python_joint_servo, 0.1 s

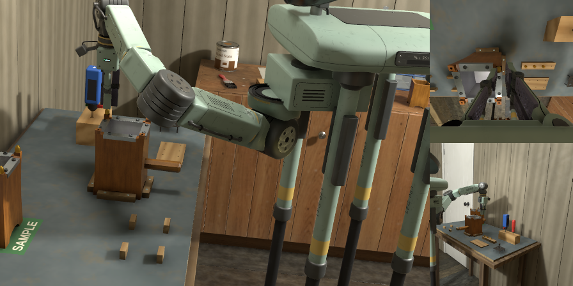R joints -34 111 66 105 63 106 -65, 611 -173 228, 0 0 -100, -26 -97 0, 16. Torso joints 619. Base. Camera 743 1423 816, -24 -89 -39, -97 21 10
arm.servo_j([-0.589, 1.930, 1.146, 1.834, 1.095, 1.853, -1.130])
arm.gripper.move(0.016)
torso.move(0.619)
base.move(0.000, 0.000, 0.000)

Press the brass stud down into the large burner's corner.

arm.servo_j([-0.587, 1.930, 1.148, 1.830, 1.096, 1.853, -1.128])
arm.gripper.move(0.000)
